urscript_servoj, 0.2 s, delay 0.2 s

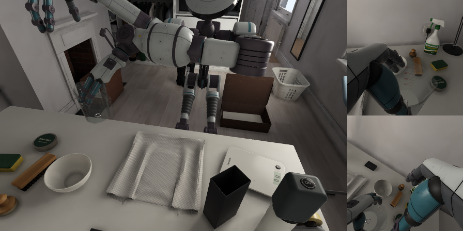R joints 35 120 31 102 111 -75 26, 631 -439 488, 0 0 -100, 100 0 0, 119, tips 21 -14 152, 30 130 154, 6 130 155. L joints 138 -2 -87 101 55 -77 126, 629 -409 234, 6 -55 -83, -100 -10 -1, 113, tips 9 10 151, 31 -125 152, 5 -121 154. Torso joints 289. Camera 1198 27 613, -78 -15 -61, -19 98 1
servoj([0.6072, 2.0922, 0.5345, 1.7720, 1.9395, -1.3098, 0.4513]) # right
rq_move(0) # right
set_thumb([0.021, -0.014, 0.152]) # right
set_index([0.030, 0.130, 0.154]) # right
set_middle([0.006, 0.130, 0.155]) # right
servoj([2.4105, -0.0364, -1.5231, 1.7558, 0.9603, -1.3399, 2.1945]) # left
rq_move(12) # left
set_thumb([0.009, 0.010, 0.151]) # left
set_index([0.031, -0.125, 0.152]) # left
set_middle([0.005, -0.121, 0.154]) # left
set_torso([0.289])

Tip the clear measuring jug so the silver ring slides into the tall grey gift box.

servoj([0.6084, 2.0922, 0.5347, 1.7718, 1.9399, -1.3113, 0.4509]) # right
servoj([2.5065, 0.0659, -1.5057, 1.8161, 1.0610, -1.4948, 2.2395]) # left
rq_move(45) # left
set_thumb([0.010, -0.014, 0.155]) # left
set_index([0.030, -0.108, 0.154]) # left
set_middle([0.005, -0.108, 0.154]) # left
set_torso([0.287])
